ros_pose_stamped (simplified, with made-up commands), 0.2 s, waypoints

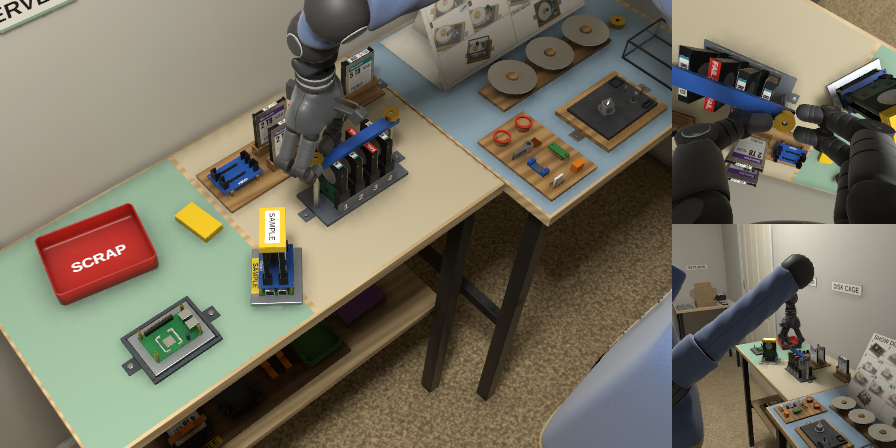R 683 214 125, 1 0 -100, -39 92 0, 25, tips 0 -25 159, 15 23 160, -15 23 160. Camera -95 732 1170, 50 -36 -79, -58 -81 0
pose: {position: {x: 0.6827, y: 0.2136, z: 0.1251}, orientation: {x: -0.199, y: 0.980, z: 0.001, w: 0.003}}
gripper: {position: 0.0250}
thumb: {thumb_x: 0.0000, thumb_y: -0.0246, thumb_z: 0.1586}
index: {index_x: 0.0152, index_y: 0.0231, index_z: 0.1599}
middle: {middle_x: -0.0152, middle_y: 0.0227, middle_z: 0.1600}

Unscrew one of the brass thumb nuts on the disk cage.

pose: {position: {x: 0.6819, y: 0.2132, z: 0.1243}, orientation: {x: 0.020, y: 1.000, z: 0.000, w: 0.001}}
gripper: {position: 0.0244}
thumb: {thumb_x: 0.0000, thumb_y: -0.0244, thumb_z: 0.1585}
index: {index_x: 0.0152, index_y: 0.0233, index_z: 0.1598}
middle: {middle_x: -0.0152, middle_y: 0.0228, middle_z: 0.1599}
